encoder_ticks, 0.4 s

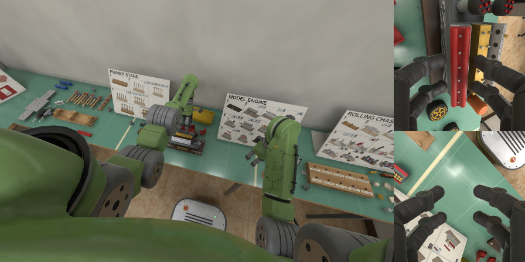R joints -2 -47 92 64 125 141 -8, 402 -189 191, -1 0 -100, -71 71 0, 33, tips 19 -25 146, 18 24 147, -18 25 146, -18 -25 147. L joints 0 34 39 7 56 -143 56, 518 201 128, -50 0 -87, -87 0 50, 30, tips 19 23 146, 18 -23 146, -18 -23 146, -18 23 146. Torso joints 800. Base. Camera 100 18 832, 50 13 -85, 26 -97 0
2029,1509,3094,2781,3474,3648,1960,33,19,-25,146,18,24,147,-18,25,146,-18,-25,147,2052,2439,2490,2132,2687,420,2686,30,19,23,146,18,-23,146,-18,-23,146,-18,23,146,800,0,0,2048

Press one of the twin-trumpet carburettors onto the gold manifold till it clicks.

2029,1524,3053,2807,3475,3647,1961,33,19,-25,146,18,25,146,-18,25,146,-18,-24,147,2023,2299,2643,2234,2758,269,2677,38,19,27,146,18,-27,146,-18,-27,146,-18,27,146,809,0,0,2048
